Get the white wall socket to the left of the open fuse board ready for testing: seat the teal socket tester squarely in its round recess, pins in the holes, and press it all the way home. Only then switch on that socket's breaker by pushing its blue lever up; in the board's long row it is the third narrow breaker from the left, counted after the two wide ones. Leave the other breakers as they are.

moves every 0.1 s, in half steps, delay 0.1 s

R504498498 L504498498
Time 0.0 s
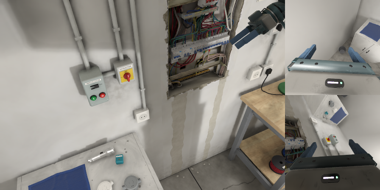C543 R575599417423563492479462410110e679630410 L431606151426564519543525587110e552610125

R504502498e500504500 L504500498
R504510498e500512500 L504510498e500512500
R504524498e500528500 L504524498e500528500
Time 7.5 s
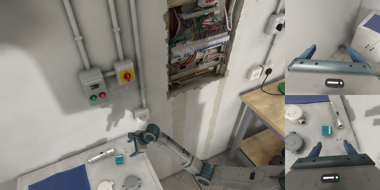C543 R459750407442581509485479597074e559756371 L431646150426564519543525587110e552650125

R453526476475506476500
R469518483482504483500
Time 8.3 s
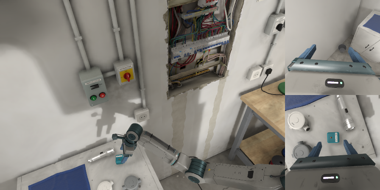C543 R449756402458590495487500599074e547743369 L431646150426564519543525587110e552650125

hold
hold
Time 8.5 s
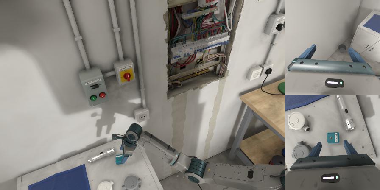C543 R449756402457590495487500599074e547743369 L431646150426564519543525587110e552650125

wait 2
R505496502
R507496501
hold
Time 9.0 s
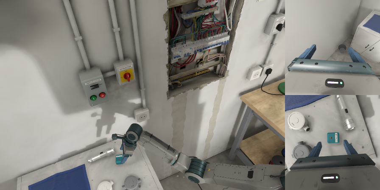C543 R449756402457590495487500599074e547743369 L431646150426564519543525587110e552650125

hold
L504496500
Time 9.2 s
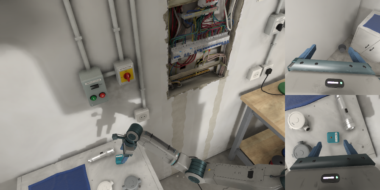C543 R449756402457590495487500599074e547743369 L431646150426564519543525587110e552650125

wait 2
R493512503500504500492
R484528504498508501500
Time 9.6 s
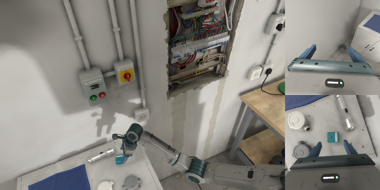C543 R449756402457590495487500599074e547743369 L431646150426564519543525587110e552650125

R477542503498508501500
R477544501500506500500
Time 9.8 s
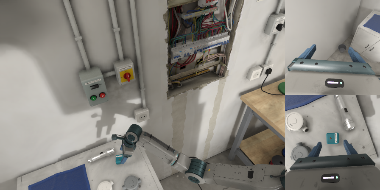C543 R448759403457590496490500599074e547743369 L431646150426564519543525587110e552650125

R478540500500504500500
R485534500
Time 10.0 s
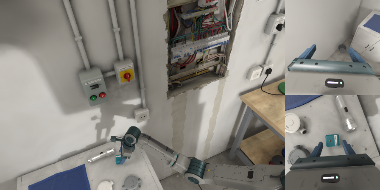C543 R445762403457590496491500600066e546743368 L431646150426564519543525587110e552650125

R489528500
R492522501
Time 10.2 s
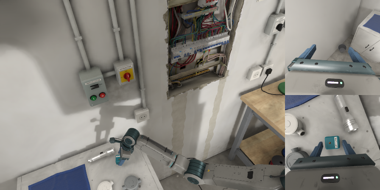C543 R444765403457590496492500600066e546742367 L431646150426564519543525587110e552650125

R496514502
hold
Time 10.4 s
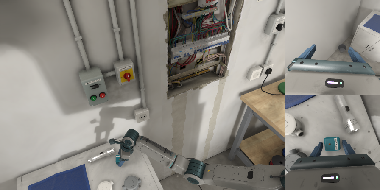C543 R443767403457590496492500600066e545742367 L431646150426564519543525587110e552650125

hold
R502498499501500502460
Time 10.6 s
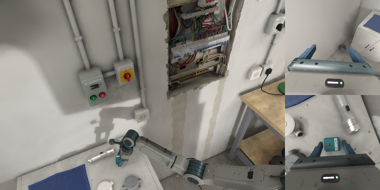C543 R443768403457590496492500600066e545742367 L431646150426564519543525587110e552650125

R502498499501500502460
R503498501500500500460
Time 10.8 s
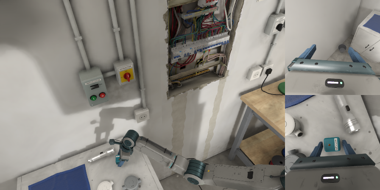C543 R443768403457590497492500600066e545742367 L431646150426564519543525587110e552650125

R503498501
R503498501500500500460
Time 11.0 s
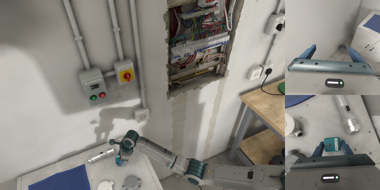C543 R443768402457590497492500600049e546742367 L431646150426564519543525587110e552650125

R503496501500500500490
R503496501500500500490
R503496501500500500490
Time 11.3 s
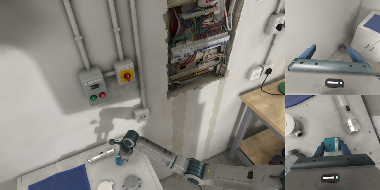C543 R443768403457590497492500600049e545742367 L431646150426564519543525587110e552650125

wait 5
R504492498
R506484498499502503500
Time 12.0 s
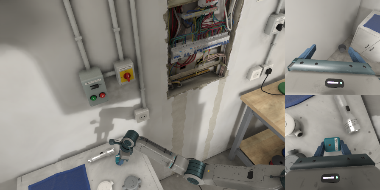C543 R443768403457590497492500600049e545742367 L431646150426564519543525587110e552650125

R508470499498508505500
R510458502498514510500
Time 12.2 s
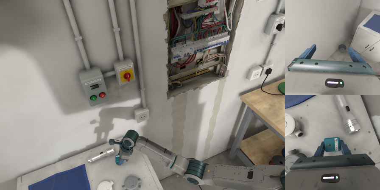C543 R443767402457590497492500600049e545742367 L431646150426564519543525587110e552650125

R514448507497524514500
R516444513495532519500
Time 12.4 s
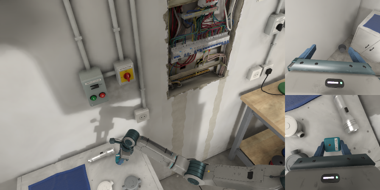C543 R443765402455589498495500600049e546743367 L431646150426564519543525587110e552650125

R518448518495538524500
R518454523496540528500
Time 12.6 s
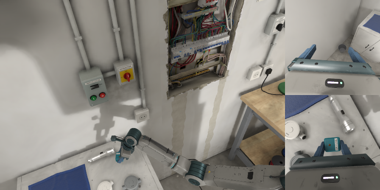C543 R444760403451587500503501600049e547745367 L431646150426564519543525587110e552650125

R520460527497542529500
R521466526495542530500
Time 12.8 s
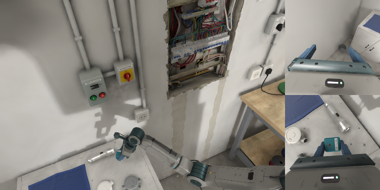C543 R445757404447585504511503599049e550749367 L431646150426564519543525587110e552650125

R523468525495542530500
R523470525496542532500
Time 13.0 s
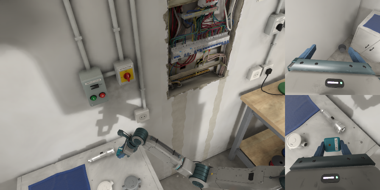C543 R447754407440579511525506597049e553752367 L431646150426564519543525587110e552650125

R523470525496540532500
R526472526496540532500
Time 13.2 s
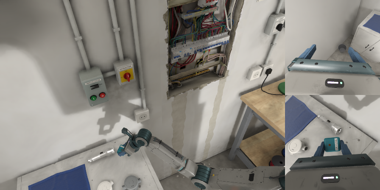C543 R448752408436575516533509594049e556756366 L431646150426564519543525587110e552650125

R526472526496540532500
R528474525496540532500
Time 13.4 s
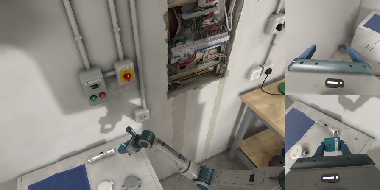C543 R450750411431568524545514588049e559759366 L431646150426564519543525587110e552650125

R529476527496540532500
R529476527497540534500
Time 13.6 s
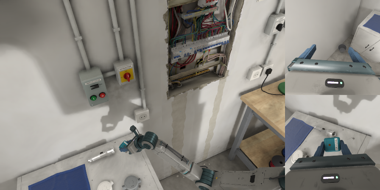C543 R452748412429564529551518584049e561762365 L431646150426564519543525587110e552650125

R530478526495538535500
R532480526495538535500
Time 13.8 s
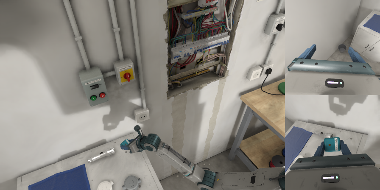C543 R454746415427556538559525576049e564765363 L431646150426564519543525587110e552650125

R533480527495538535500
R534480529495538535500
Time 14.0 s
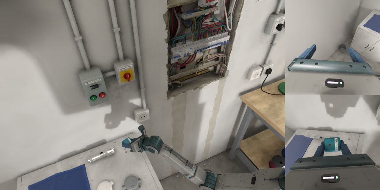C543 R456744417426550545564533569049e566768362 L431646150426564519543525587110e552650125

R536480529495538535500
R537482528495538535500
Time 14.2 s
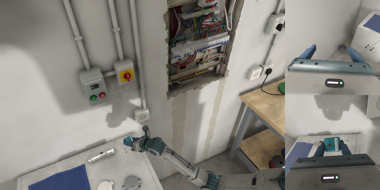C543 R459743419427544552568540562049e568770361 L431646150426564519543525587110e552650125

R537482526496538536500
R539482527496538536500
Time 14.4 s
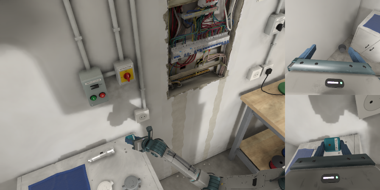C543 R462742421429538559570547554049e570772360 L431646150426564519543525587110e552650125

R539482527496538536500
R541484526496538536500
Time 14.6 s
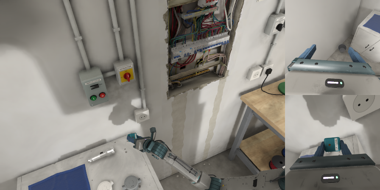C543 R464741423432532566570555546049e571773358 L431646150426564519543525587110e552650125

R541484526496536536500
R541484526496536536500
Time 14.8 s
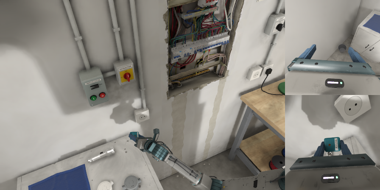C543 R467740425436526573569562538049e572775356 L431646150426564519543525587110e552650125

R541486526496536536500
R543486525497536536500
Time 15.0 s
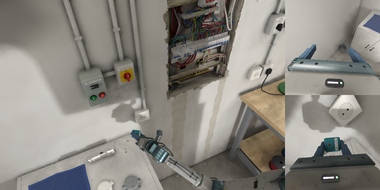C543 R470738427441521578565570530049e573776355 L431646150426564519543525587110e552650125

R542486524498536538500
R542488524498536538500
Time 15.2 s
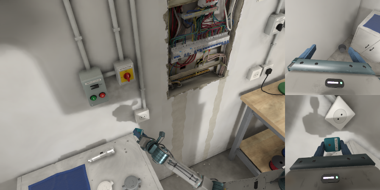C543 R473738429448516584561576523049e573776354 L431646150426564519543525587110e552650125

R543488525496536538500
R545490525498536538500
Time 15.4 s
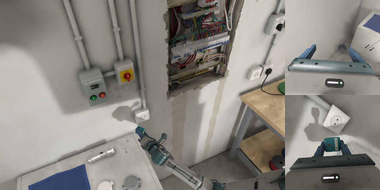C543 R477737431455512588554582517049e573776353 L431646150426564519543525587110e552650125

R545490525499536539500
R545490525499536539500
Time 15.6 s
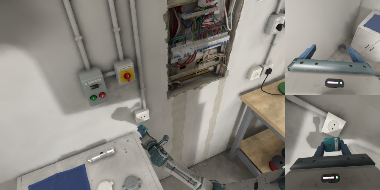C543 R480736433463508592547588511049e573776352 L431646150426564519543525587110e552650125

R543490525499534539500
R543490525499534539500
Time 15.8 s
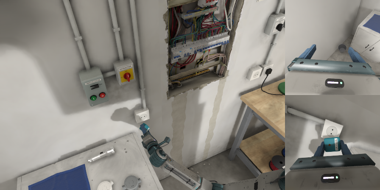C543 R482736435469506595541591508049e572776352 L431646150426564519543525587110e552650125

R543492525501534539500
R545494525501534539500
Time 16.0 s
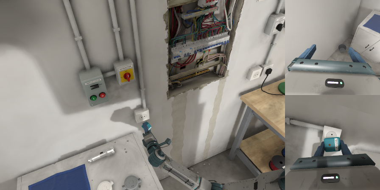C543 R486735437480503598529596503049e571775352 L431646150426564519543525587110e552650125

R542494524502534536500
R537494521500530532500
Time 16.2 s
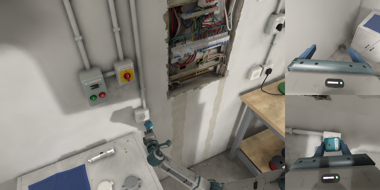C543 R490735439489501599518598501049e570775353 L431646150426564519543525587110e552650125

R529494518502524525500
R521496513501516517500
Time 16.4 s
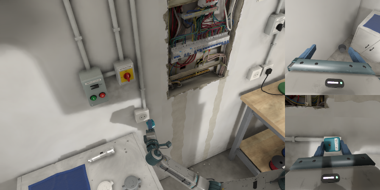C543 R492734440496500600511599500049e569773354 L431646150426564519543525587110e552650125

R515496509500510511500
R510496504500506506500
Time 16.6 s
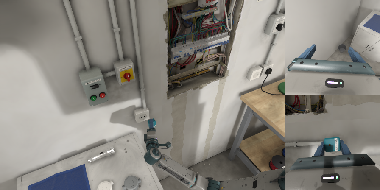C543 R494734442503500600503600500049e568772355 L431646150426564519543525587110e552650125

R508498503500504504500
hold
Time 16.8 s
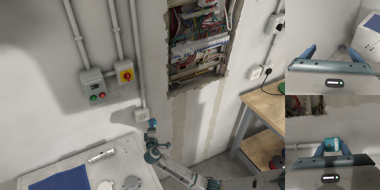C543 R495734442505500600501600500049e568772355 L431646150426564519543525587110e552650125

hold
hold
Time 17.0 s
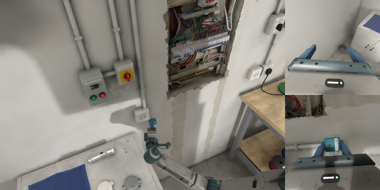C543 R495734443506500600500600500049e568772355 L431646150426564519543525587110e552650125

hold
R494498500
R482498499
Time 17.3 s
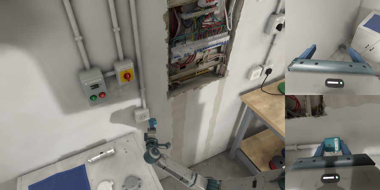C543 R495734443506500600500600500049e568772355 L431646150426564519543525587110e552650125

R468498500
R460498503
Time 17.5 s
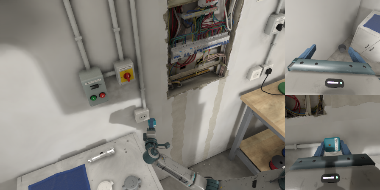C543 R494734443506500600500600500049e567771355 L431646150426564519543525587110e552650125

R461498510500498500500
R466498516
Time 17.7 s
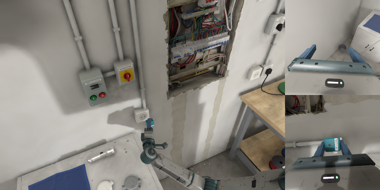C543 R490734443506500600500600500049e564769355 L431646150426564519543525587110e552650125

R475498519
R483498522
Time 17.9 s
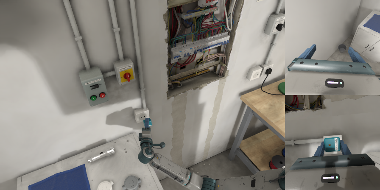C543 R487734444506500600500600500049e562768355 L431646150426564519543525587110e552650125

R491498519
R494498518
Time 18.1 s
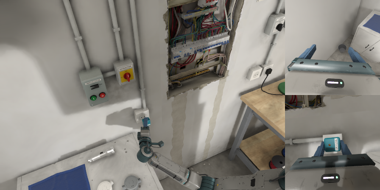C543 R486734446505500600500600500049e561766357 L431646150426564519543525587110e552650125

R497498514
R498498512
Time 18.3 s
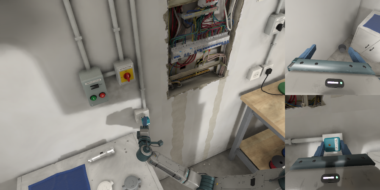C543 R485734447505500600500600500049e560765358 L431646150426564519543525587110e552650125

R498498512
R498498512
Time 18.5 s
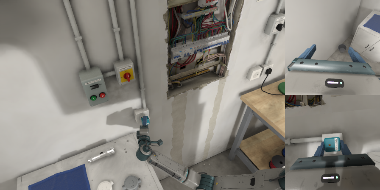C543 R484734448505500600500600500049e560764358 L431646150426564519543525587110e552650125

R497496514
R496496517
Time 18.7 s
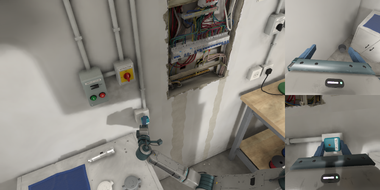C543 R484734449505500600500600500049e560764359 L431646150426564519543525587110e552650125

R496496521
R495496526
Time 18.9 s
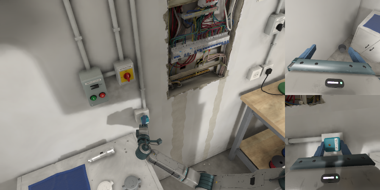C543 R484734449506500600500600500049e559763359 L431646150426564519543525587110e552650125

R493496531
R492496534
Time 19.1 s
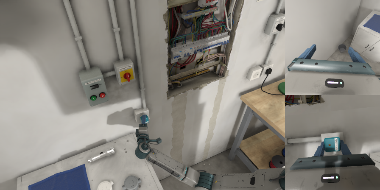C543 R483734450506501600500600499049e559762360 L431646150426564519543525587110e552650125

R493496535
R491496541
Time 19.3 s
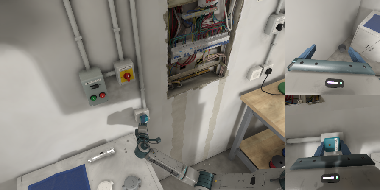C543 R483734451506501600500600499049e558761361 L431646149426564519543525587110e552650125

R491498541
R493498535 L500496511
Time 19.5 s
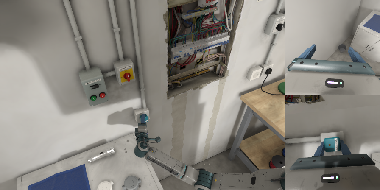C543 R482734452506501600500600499049e558760362 L431646149426564519543525587110e553649125

R493496535
R494496537 L499496513
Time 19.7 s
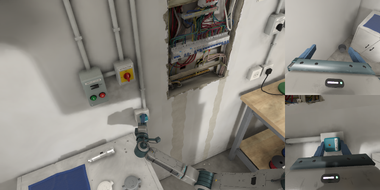C543 R482734452506500600500600500049e557760362 L432646149426564519543525587110e553649125

L497496514
hold
